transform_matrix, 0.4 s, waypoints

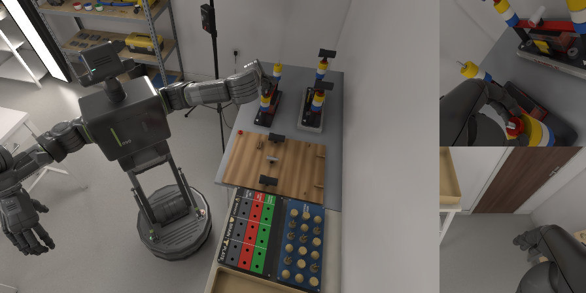R 381 -307 449, 0 0 -100, 100 0 0, 96, tips 15 -12 123, 21 106 124, 4 106 125, -13 107 122, -28 104 102. L 26 671 228, 1 -1 -100, 34 -94 1, 24, tips 19 -29 124, 24 -69 126, 6 -67 125, -10 -42 57, -22 -42 51. Base. Camera 848 20 1126, -56 25 -79, 46 89 -5
right matrix: 0.002 1.000 0.004 0.381 1.000 -0.002 -0.003 -0.307 -0.003 0.004 -1.000 0.449; gripper: 0.096; thumb: 0.015 -0.012 0.123; index: 0.021 0.106 0.124; middle: 0.004 0.106 0.125; ring: -0.013 0.107 0.122; little: -0.028 0.104 0.102
left matrix: 0.942 0.336 0.007 0.026 0.336 -0.942 -0.012 0.671 0.002 0.013 -1.000 0.228; gripper: 0.024; thumb: 0.019 -0.029 0.124; index: 0.024 -0.069 0.126; middle: 0.006 -0.067 0.125; ring: -0.010 -0.042 0.057; little: -0.022 -0.042 0.051
base: 0.000 0.000 0.000

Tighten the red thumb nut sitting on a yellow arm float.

right matrix: 0.002 1.000 0.004 0.380 1.000 -0.002 -0.003 -0.307 -0.003 0.004 -1.000 0.450
left matrix: 0.650 0.760 0.006 0.026 0.760 -0.650 -0.002 0.673 0.002 0.006 -1.000 0.227; thumb: 0.018 -0.029 0.124; middle: 0.006 -0.066 0.125; little: -0.021 -0.041 0.052
